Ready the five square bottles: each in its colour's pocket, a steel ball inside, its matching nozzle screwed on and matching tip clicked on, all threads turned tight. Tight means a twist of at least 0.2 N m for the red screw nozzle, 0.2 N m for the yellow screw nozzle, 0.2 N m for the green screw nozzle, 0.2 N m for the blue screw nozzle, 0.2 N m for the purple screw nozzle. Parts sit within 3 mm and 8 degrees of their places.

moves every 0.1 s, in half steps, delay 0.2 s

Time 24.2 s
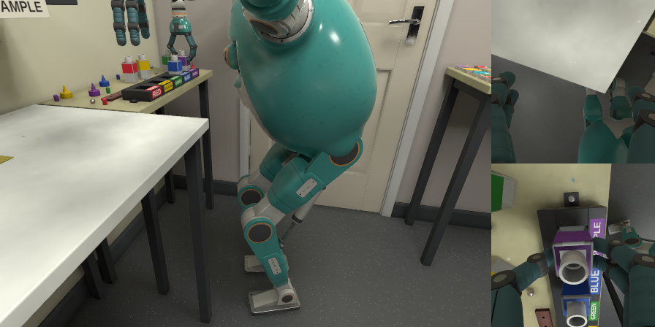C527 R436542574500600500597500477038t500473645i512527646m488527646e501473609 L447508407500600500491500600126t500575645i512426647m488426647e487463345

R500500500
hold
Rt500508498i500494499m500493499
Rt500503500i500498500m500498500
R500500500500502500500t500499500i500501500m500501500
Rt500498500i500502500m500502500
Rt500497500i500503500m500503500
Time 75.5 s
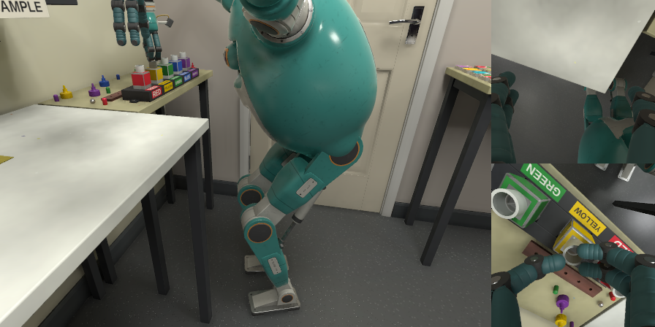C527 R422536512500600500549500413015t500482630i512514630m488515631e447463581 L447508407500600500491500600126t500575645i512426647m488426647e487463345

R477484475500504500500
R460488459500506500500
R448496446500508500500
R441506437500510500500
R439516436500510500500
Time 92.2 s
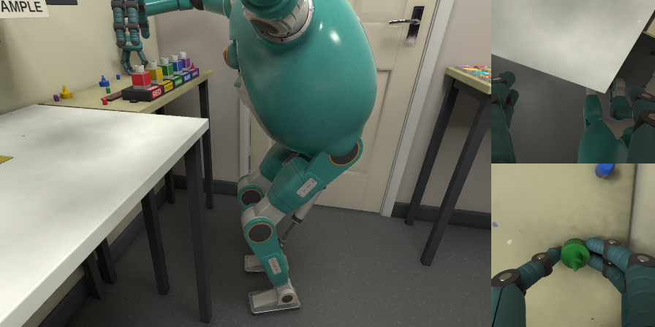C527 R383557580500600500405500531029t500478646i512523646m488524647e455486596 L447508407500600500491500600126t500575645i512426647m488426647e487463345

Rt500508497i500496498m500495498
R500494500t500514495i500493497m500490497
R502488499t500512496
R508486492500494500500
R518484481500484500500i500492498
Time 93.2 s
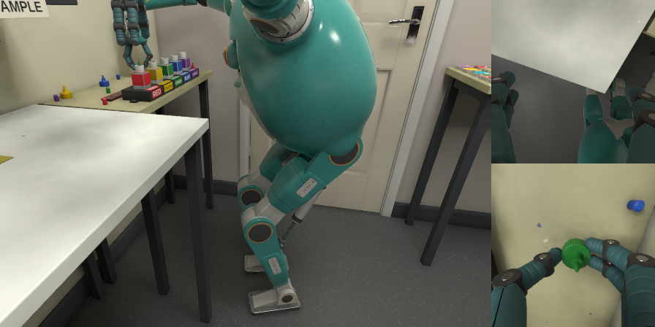C527 R392549570499600500400499506025t500480645i512522646m488523646e460482599 L447508407500600500491500600126t500575645i512426647m488426647e487463345

R561454436499450498500m500487497
R563454435499450498500
R563454435499450498500m500487496
R561458436499450498500
R559466436499450498500e496482493
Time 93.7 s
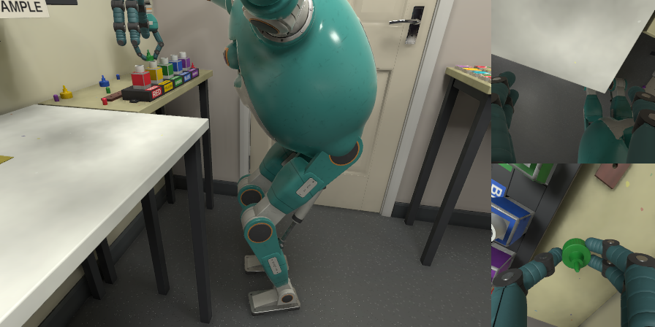C527 R409536552500600500409500459025t500481645i512521646m488523647e465477601 L447508407500600500491500600126t500575645i512426647m488426647e487463345

R558476439499452498500
R555486443499456498500
R540496458499468498500
R524500475499480498500
R509500489498490501500
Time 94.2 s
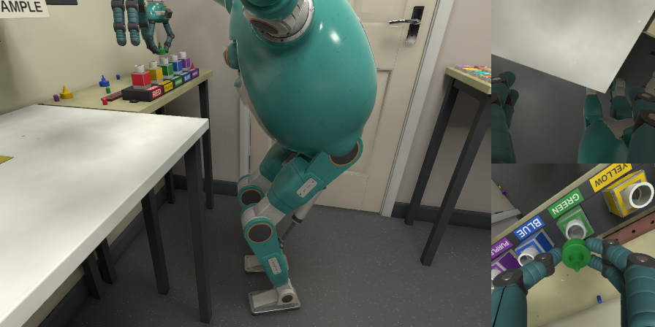C527 R424529536500600501433500425025t500480645i512521646m488523647e464474599 L447508406500600500491500600126t500575645i512426647m488426647e487463345

hold
hold
R500508500499494498500
R502514499499486498500
R502520499
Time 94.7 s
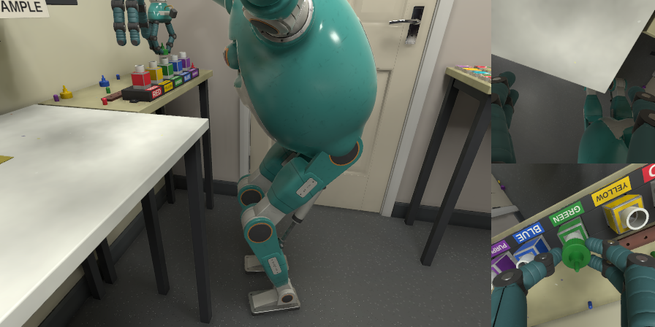C527 R427529533500600500442500419025t500480645i512521646m488523647e463474598 L447508407500600500491500600126t500575645i512426647m488426647e487463345

R502524499
R500520500
R500514500500508500500
R499508498500546500500
R501504498500588500500
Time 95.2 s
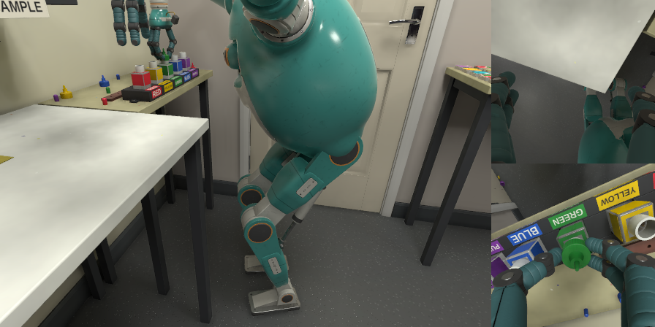C527 R427534533500600500446500416025t500480645i512521646m488523646e463475599 L447508406500600500491500600126t500575645i512426647m488426647e487463345

R501504498500608500500
R501504496500614500500e496494495
R501504496502614499500
R501504496502614499500
R499504498500614500500
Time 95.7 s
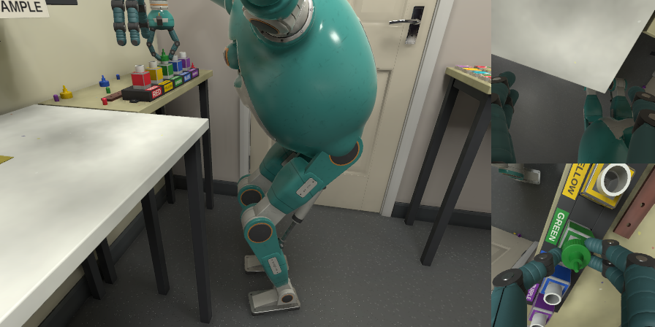C527 R427534532500600500401500487025t500480645i512521646m488523646e462475598 L447508407500600500491500600126t500575645i512426647m488426647e487463345

R499504498501614502500
R499504498501614502500e499492496
R499504496500614500500
R498504499500616500500
R498504499500614500500
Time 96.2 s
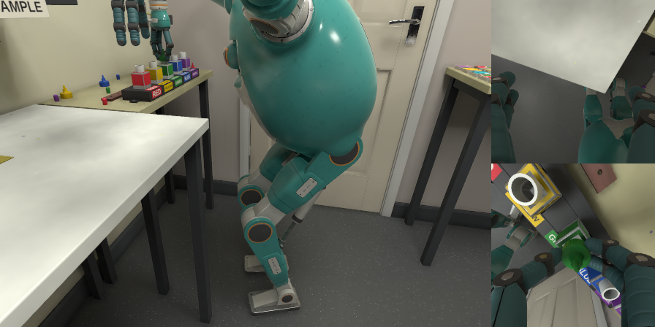C527 R427534531500600500440499580025t500481645i512521646m488523646e461474597 L447508407500600500491500600126t500575645i512426647m488426647e487463345

R498504501500614500500
R498504501500614500500
R498504501500614500500e502494499
R499504502500614500500
R499504502501614502500
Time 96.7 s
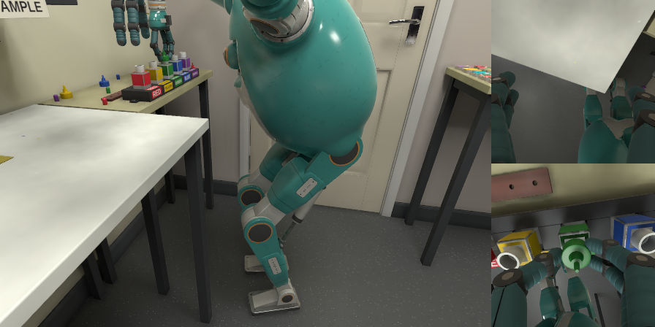C527 R426535532500600500541500591025t500481645i512521646m488523646e461474597 L447508407500600500491500600126t500575645i512426647m488426647e487463345

R501504502501614502500
R501504502500614500500
R501504502500614500500e502494499
R501504502501614502500
R502504501501614502500
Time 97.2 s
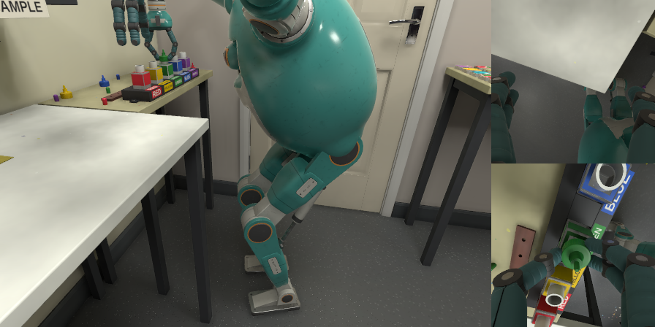C527 R426535532500600500600500508025t500480645i512521646m488523646e461474597 L447508407500600500491500600126t500575645i512426647m488426647e487463345

R503504503500614500500
R503504503500614500500
R502504501501614502500e504494501
R504504501501614502500
R504504499500616500500
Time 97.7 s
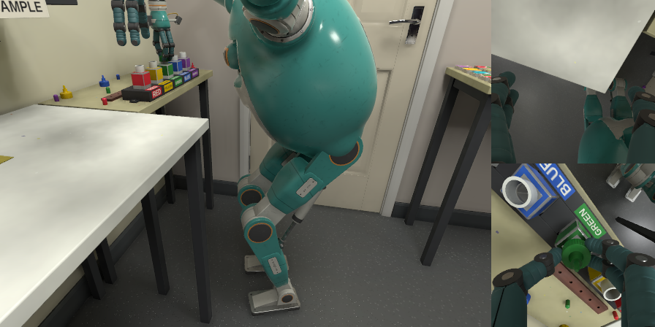C527 R426535533500600500555500417025t500480645i512521646m488523646e462473598 L447508407500600500491500600126t500575645i512426647m488426647e487463345

R504504499500608500500
R502504499500566500500
R500504500500524500500
hold
hold
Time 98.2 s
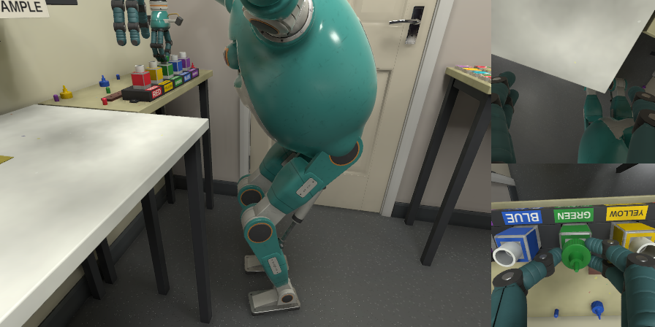C527 R427535533500600500476500403025t500480645i512521646m488523646e463472598 L447508407500600500491500600126t500575645i512426647m488426647e487463345

R500504500500500500500t500511496i500492498m500491498
Rt500504499i500497500m500497500
Rt500499500i500501500m500501500
Rt500498500i500502500m500502500
Rt500497500i500504500m500503500
R500502500500494500500t500496500i500505500m500504500
R500500500500454500500t500494500i500505500m500504500
R500500500500410500500i500502500m500501500e499496496
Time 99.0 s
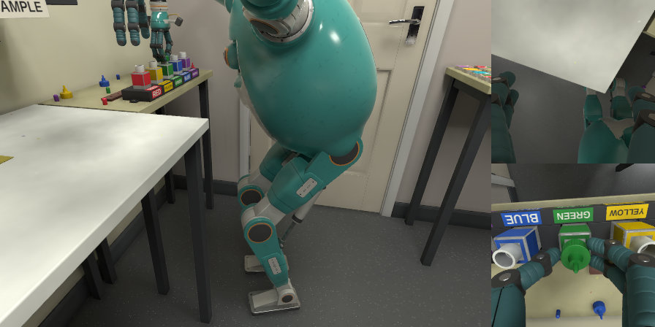C527 R427535533500600500476500403030t500477646i512523646m488525646e463472598 L447508407500600500491500600126t500575645i512426647m488426647e487463345

R498500499499392498500
R498498499499388498500
R498498499500388500500
R499500498500388500500
R499500498499388498500
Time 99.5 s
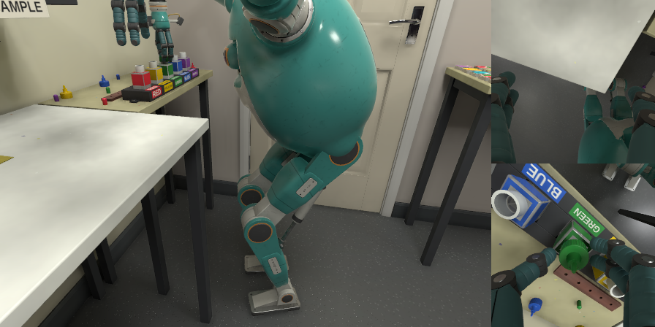C527 R427535533500600500550500414039t500471646i512527646m488527646e463473598 L447508407500600500491500600126t500575645i512426647m488426647e487463345

R499500498499388498500e499494498
R499500498500388500500
R499498498500388500500
R499500498500388500500
R500500500499388498500
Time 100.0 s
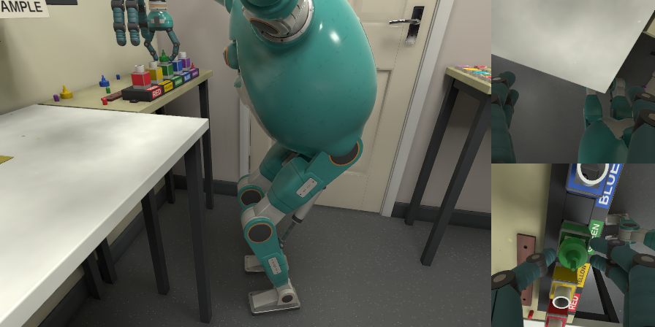C527 R427535532500600500599500513039t500471646i512527646m488527646e462473598 L447508407500600500491500600126t500575645i512426647m488426647e487463345

R502500499499388498500
R502500499500388500500
R502500499500388500500e502496499
R500500500500388500500
R500498500499388498500
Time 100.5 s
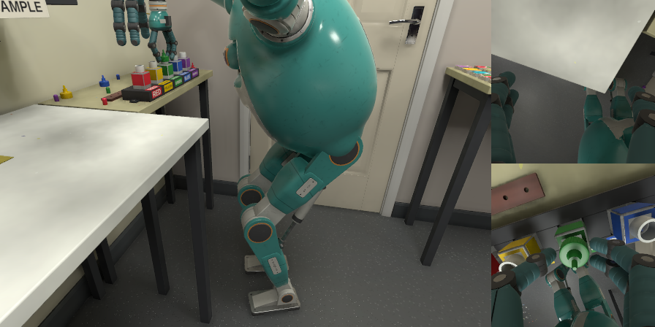C527 R427535532500600500537500593039t500471646i512527646m488527646e462474598 L447508407500600500491500600126t500575645i512426647m488426647e487463345

R502500499499388498500
R502500499499388498500
R501500502500388500500e502500501
R501500502500388500500
R501500502499388498500
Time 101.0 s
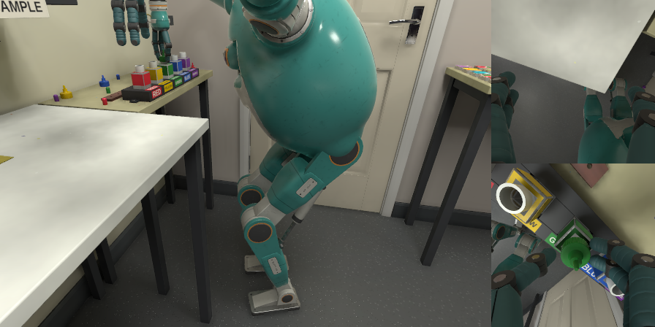C527 R427535532500600500437500577039t500471646i512527646m488527646e461475598 L447508407500600500491500600126t500575645i512426647m488426647e487463345

R500500500499388498500
R500500500499388498500e500498500
R501500502500388500500
R501498502500388500500
R501500502499388498500
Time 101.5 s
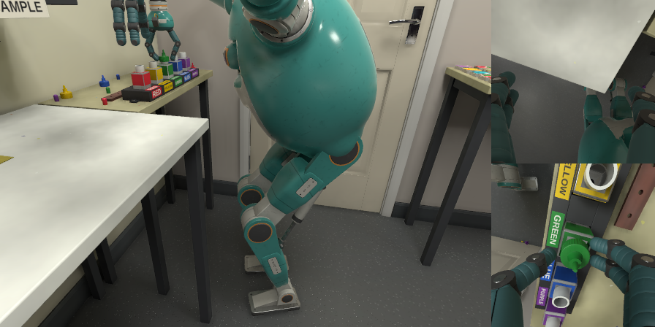C527 R427535532500600500402500482039t500471646i512527646m488527646e462475598 L447508407500600500491500600126t500575645i512426647m488426647e487463345

R498500501499396498500
R498500501500434500500
R500500500
hold
R500500500500500500500
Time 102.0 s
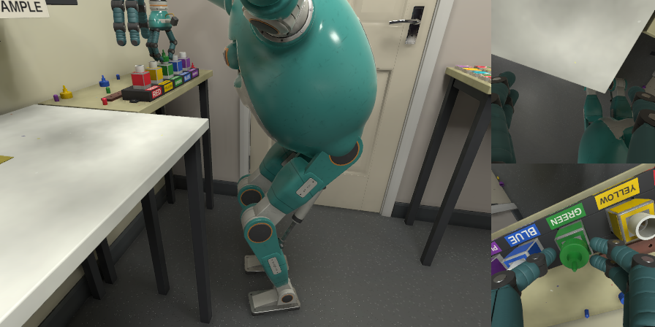C527 R427535533500600500446500416039t500471646i512527646m488527646e462476598 L447508407500600500491500600126t500575645i512426647m488426647e487463345

hold
Rt500505499i500497500m500496500
R499500498500502500500i500496500
Rt500505500i500496500m500496500
Rt500504500i500496500m500496500
Rt500504500i500496500m500496500
Rt500499500i500496500m500495500
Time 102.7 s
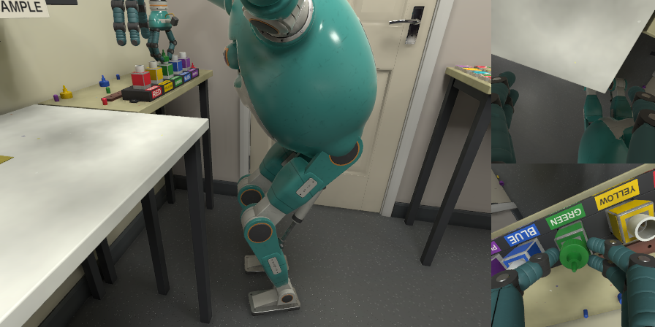C527 R427535532500600500446500416030t500476645i512523646m488523646e461476598 L447508407500600500491500600126t500575645i512426647m488426647e487463345

R500500500500506500500t500499500i500496500m500501500e502494499
R500500500500546500500t500507498i500497499m500496499e502492499
R500500500500588500500t500522492i500488496m500486495
R500502500500606500500t500531485i500480492m500477491
R502500499501610502500t500523490i500483494m500481493
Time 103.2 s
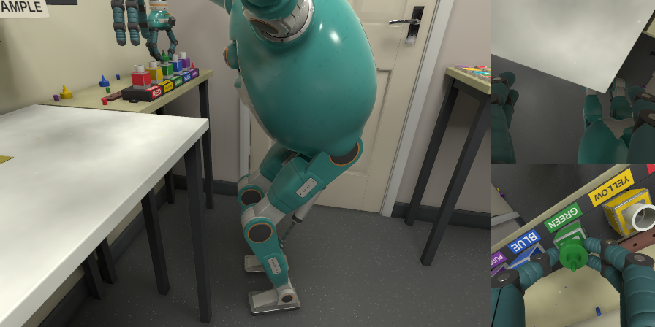C527 R427535532500600500434500425028t500476645i512520646m488522647e462475598 L447508407500600500491500600126t500575645i512426647m488426647e487463345

R501500498501610502500t500523490i500482493m500479493
R499500498500610500500t500524489i500480492m500478492e499492496
R500500500500610500500
R500500500500610500500
R501500498500612500500
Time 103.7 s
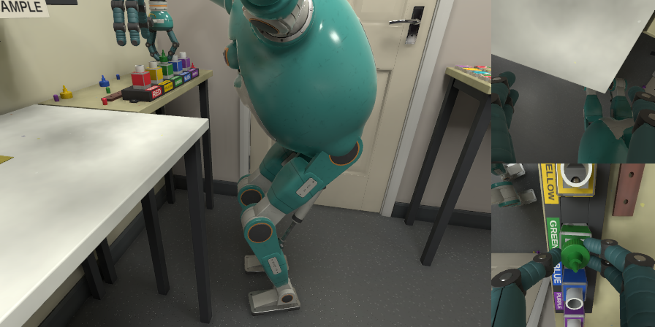C527 R427535532500600500404500528024t500480645i512520646m488521646e461475598 L447508407500600500491500600126t500575645i512426647m488426647e487463345

R501500498500612500500
R500502500500610500500t500526488i500480492m500477491e501492498
R500502500500610500500
R500500500501610502500t500529486i500477491m500475490
R498500501501610502500
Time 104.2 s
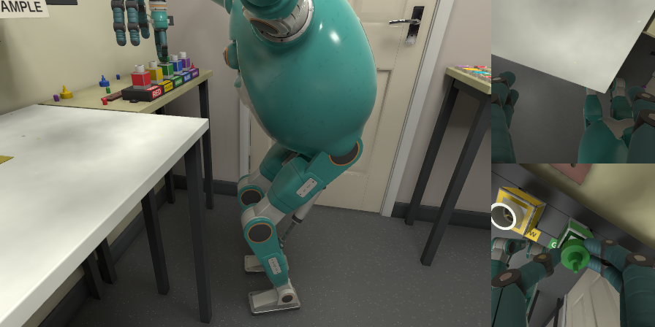C527 R427535532500600500466500594023t500480645i512520646m488521646e461474598 L447508407500600500491500600126t500575645i512426647m488426647e487463345

R498500501500612500500t500530485i500476490m500473489
R498500501500612500500
R500500500501610502500t500531483i500475489m500472488e502494499
R500502500501610502500
R500502500500610500500
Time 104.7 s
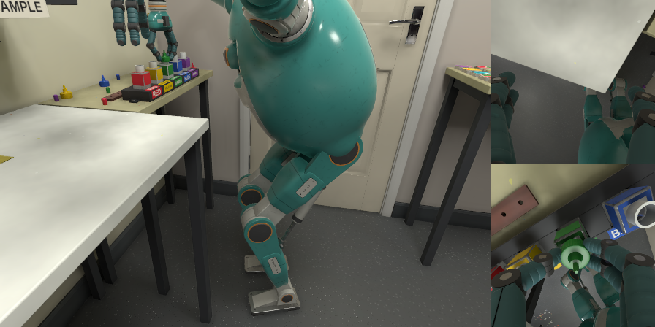C527 R426535532500600500565500576023t500480645i512520646m488521646e461474597 L447508407500600500491500600126t500575645i512426647m488426647e487463345

R500502500500610500500
R500502500501610502500
R501502502501610502500e504492501
R501502502500610500500
R500502500500612500500
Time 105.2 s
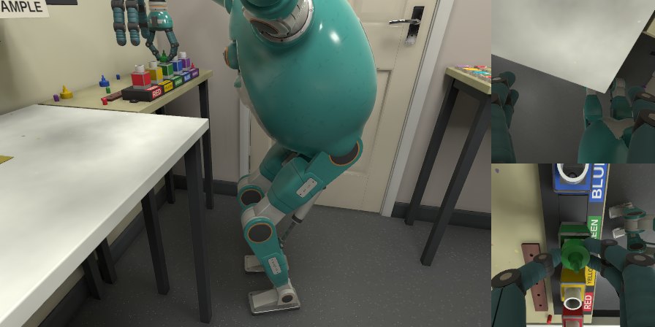C527 R426535532500600500598500482023t500481644i512520646m488521646e462474597 L447508407500600500491500600126t500575645i512426647m488426647e487463345

R500502500501612502500
R502502499501610502500
R502502499501610502500
R502502499500602500500e501492498
R500500500500564500500
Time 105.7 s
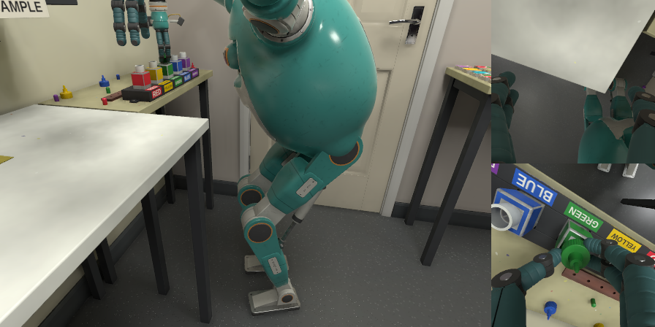C527 R427535532500600500523500403023t500481644i512520646m488521646e462473598 L447508407500600500491500600126t500575645i512426647m488426647e487463345

R500500500
R500500500500504500500
hold
hold
R500500500500514500500
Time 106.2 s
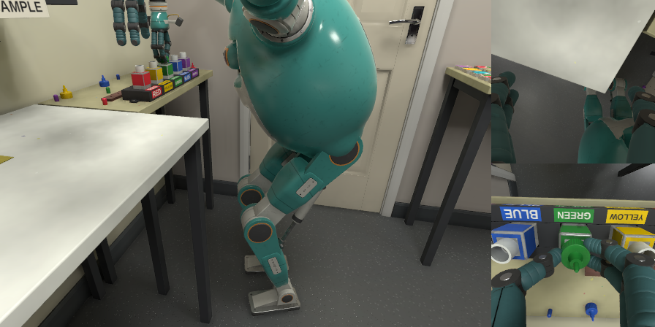C527 R427535532500600500484500401023t500481644i512520646m488521646e462472597 L447508407500600500491500600126t500575645i512426647m488426647e487463345

R501500502500526500500
R501500502500518500500e504492499
Rt500530485i500474489
R500500500
hold
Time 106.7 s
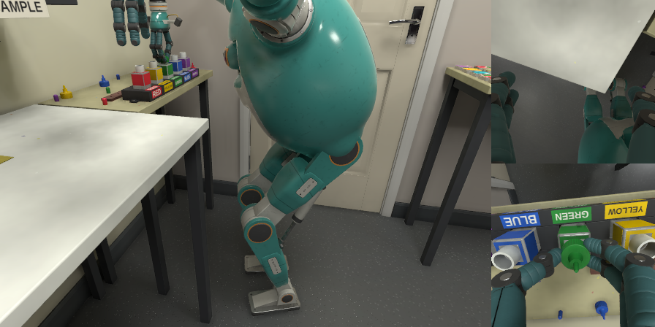C527 R427535533500600500472500404023t500481644i512520646m488521646e463471597 L447508407500600500491500600126t500575645i512426647m488426647e487463345

hold
Rt500524489i500480492m500478491
Rt500508497i500493498m500492498
Rt500499500i500501500m500501500
Rt500498500i500502500m500502500
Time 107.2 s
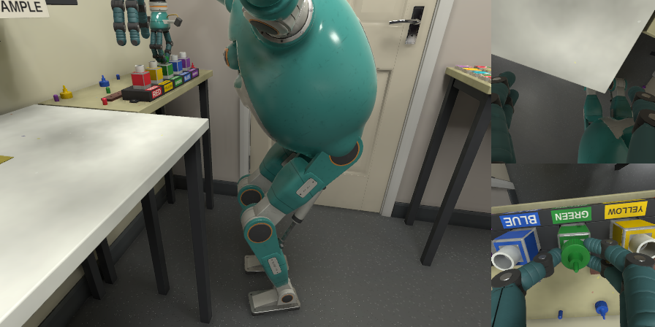C527 R427535533500600500472500404023t500480644i512520646m488521646e463471597 L447508407500600500491500600126t500575645i512426647m488426647e487463345

Rt500498500i500503500m500503500
R500500500500494500500t500497500i500504500m500504500
R500500500500458500500t500495500i500506500m500504500
R500500500500420500500i500504500
R498500501500402500500
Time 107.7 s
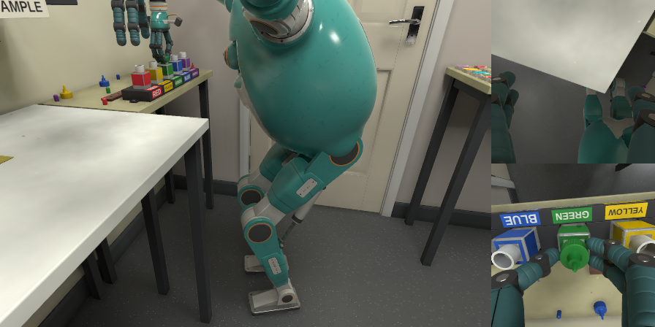C527 R427535533500600500478500402032t500475645i512524646m488525647e463471597 L447508407500600500491500600126t500575645i512426647m488426647e487463345

R498500499499398498500e498498499
R499500498499398498500
R499498498500398500500t500500501
R500500500500398500500
R500500500499398498500
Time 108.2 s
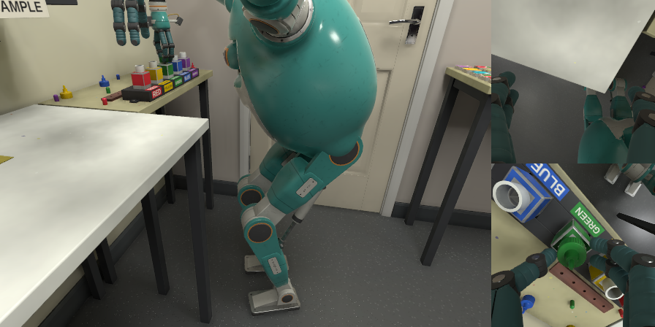C527 R427535532500600500565500424038t500472645i512527646m488527647e462471597 L447508407500600500491500600126t500575645i512426647m488426647e487463345

R500500500499398498500e499498498
R499500498500398500500
R499498498500398500500
R499500498499406498500
R499500498500442500500
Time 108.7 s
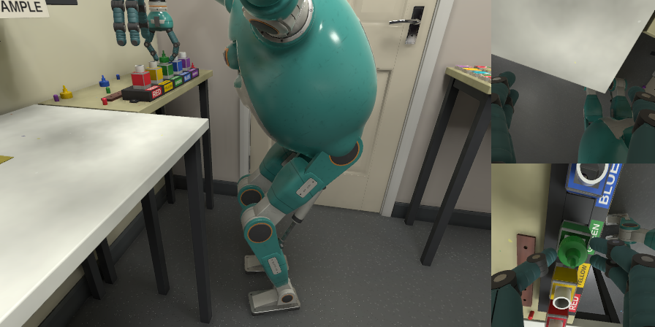C527 R427535532500600500599500511038t500472646i512527646m488527647e462472597 L447508407500600500491500600126t500575645i512426647m488426647e487463345

R500500500500480500500
hold
hold
R499500504t500505500i500497500m500496500
R497500505t500506500i500496500m500495500
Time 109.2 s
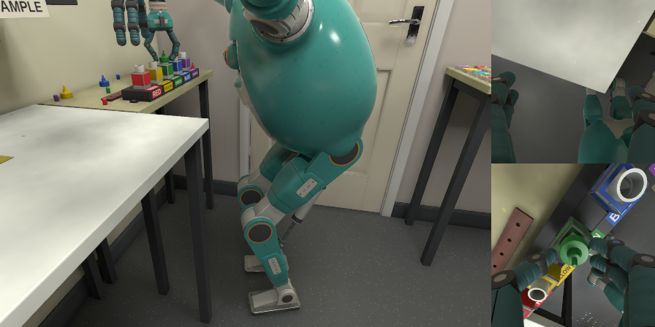C527 R427535532500600500589500545038t500472646i512527646m488527647e462473597 L447508407500600500491500600126t500575645i512426647m488426647e487463345

Rt500506500i500496500m500495500
R501500502t500506500i500496500m500495500
Rt500503500i500496500m500495500
R500500500500504500500i500501500m500499500
R500502500500526500500t500514495i500491498m500490497
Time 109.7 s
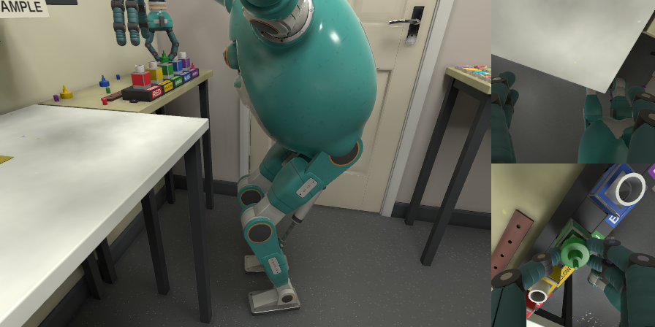C527 R426535533500600500589500545027t500478646i512523646m488522647e462473598 L447508407500600500491500600126t500575645i512426647m488426647e487463345

R500502500500544500500t500527487i500482493m500481492
R500502500500532500500t500534480i500474489m500473488
Rt500533481
Rt500532482i500474489m500473488
hold
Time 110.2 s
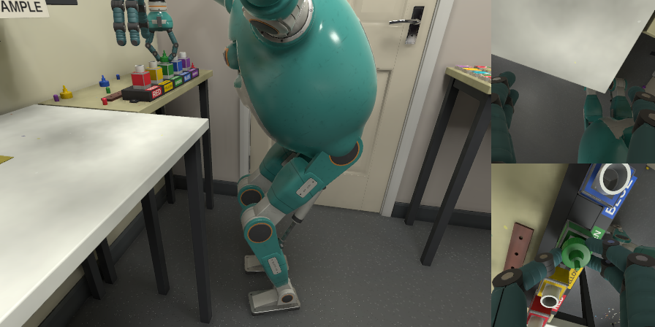C527 R426535533500600500597500524023t500481645i512522646m488521646e462473598 L447508407500600500491500600126t500575645i512426647m488426647e487463345

hold
hold
R500500500500516500500e504490501
R501500502501530502500
R500500500501522502500
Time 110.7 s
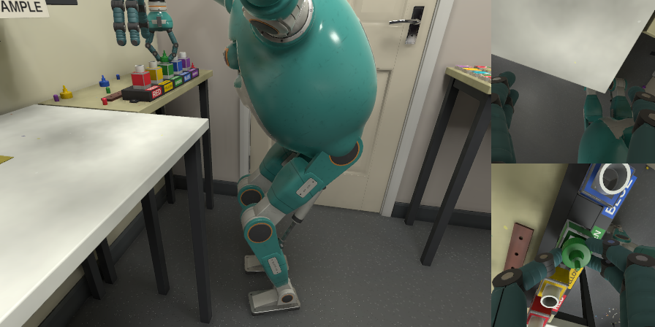C527 R426535533501600500597499523023t500482645i512522646m488521646e462473598 L447508407500600500491500600126t500575645i512426647m488426647e487463345

R500500500
hold
hold
R500500500500522500500
R500500500500542500500
R500500500500532500500
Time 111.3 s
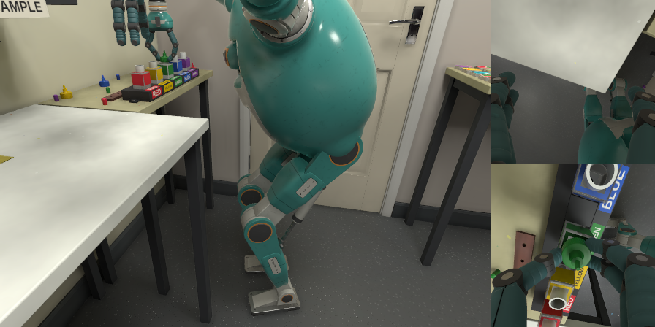C527 R426535533500600500600500510023t500482645i512522646m488521646e463472597 L447508407500600500491500600126t500575645i512426647m488426647e487463345

hold
hold
R500500500500522500500
R499500502500542500500
R499500502501532502500
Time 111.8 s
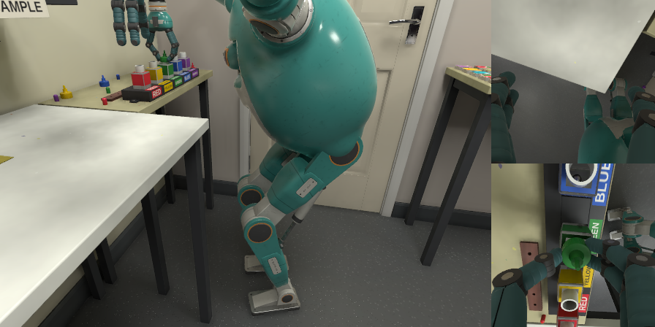C527 R426535533500600500599500489023t500482645i512522646m488521646e463472597 L447508407500600500491500600126t500575645i512426647m488426647e487463345

R500500500
Rt500531483m500472488
R500500500500500500500
R500500500500504500500
R498500501500524500500
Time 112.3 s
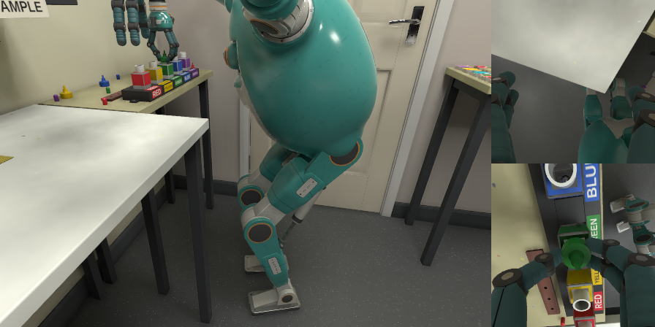C527 R426535533500600500595500469023t500482645i512522646m488521646e463472598 L447508407500600500491500600126t500575645i512426647m488426647e487463345

R500500500500540500500
R500500500500530500500
hold
hold
hold
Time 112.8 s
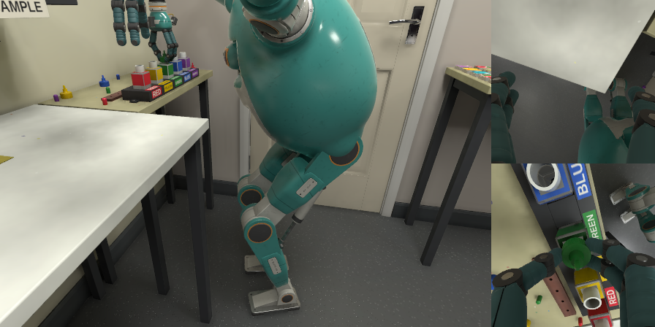C527 R426535533501600500587499450023t500482645i512522646m488521646e463472598 L447508407500600500491500600126t500575645i512426647m488426647e487463345

hold
R500500500501524502500
R501500502501542502500
R501500502500530500500
R500500500500512500500
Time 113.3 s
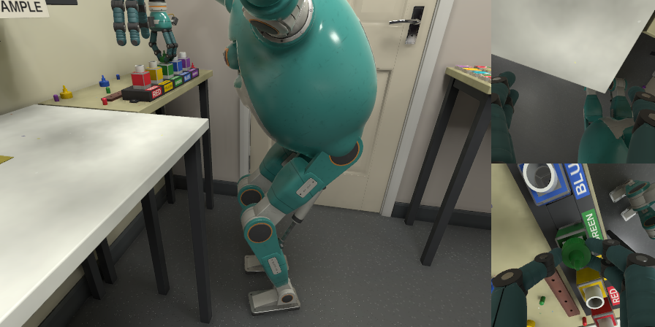C527 R426535533500600500583500444023t500482645i512522646m488521646e463472598 L447508407500600500491500600126t500575645i512426647m488426647e487463345

hold
hold
R500500500500522500500
R501500502500542500500
R499500502501530502500
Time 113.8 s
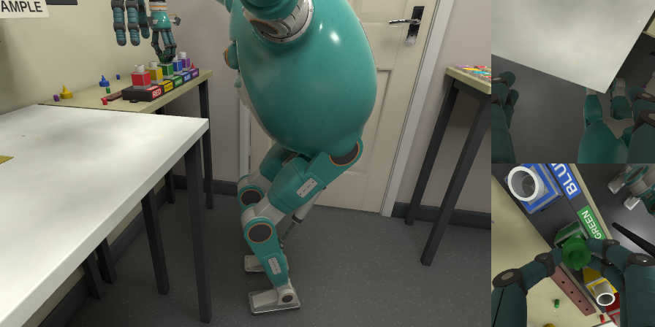C527 R426536533500600500574500432023t500482645i512521646m488521646e463472598 L447508407500600500491500600126t500575645i512426647m488426647e487463345

R498500501502510501500
R500500500502502499500
hold
hold
hold
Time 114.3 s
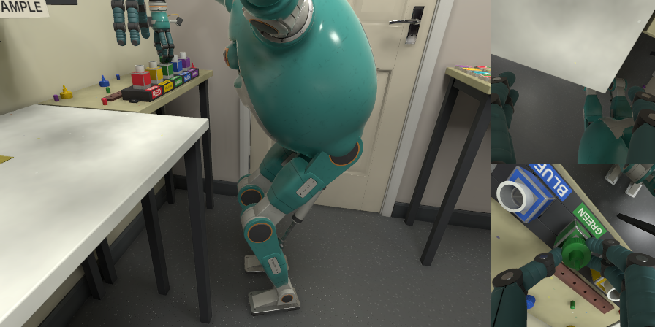C527 R426536533500600500559500419023t500482645i512521646m488521646e463472598 L447508407500600500491500600126t500575645i512426647m488426647e487463345

hold
hold
Rt500531484i500473488
hold
hold
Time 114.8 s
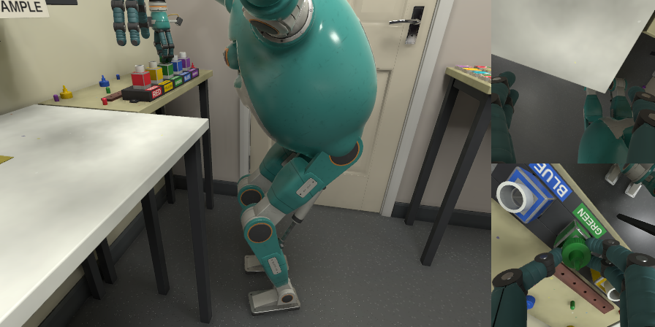C527 R426536533500600500559500419023t500482645i512521646m488521646e463472598 L447508407500600500491500600126t500575645i512426647m488426647e487463345

hold
hold
hold
R500500500500524500500e502492499
R500500500500542500500
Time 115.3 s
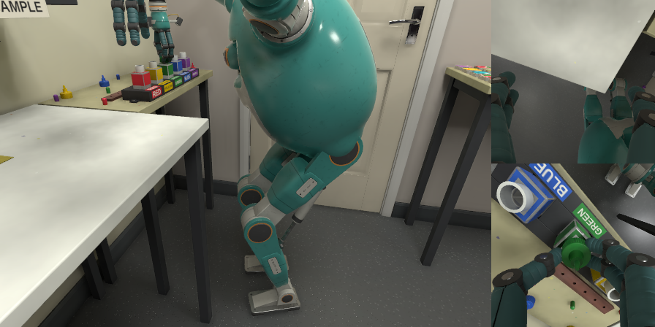C527 R426536533500600500559500419023t500481645i512521646m488521646e463472598 L447508407500600500491500600126t500575645i512426647m488426647e487463345

R500500500501532502500
hold
hold
hold
R501500502500522500500
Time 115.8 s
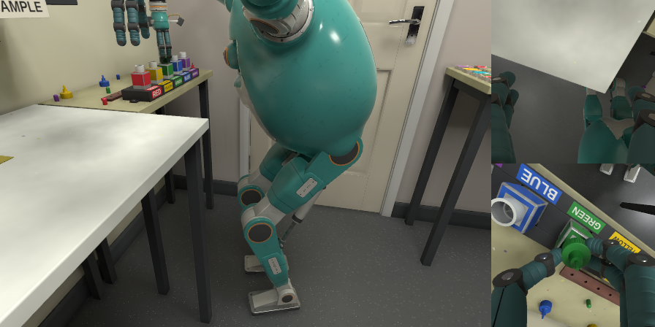C527 R426536533500600500540500408023t500481645i512521646m488521646e463471598 L447508407500600500491500600126t500575645i512426647m488426647e487463345

R501500502500542500500
R500500500500532500500
hold
hold
R501500502502522499500
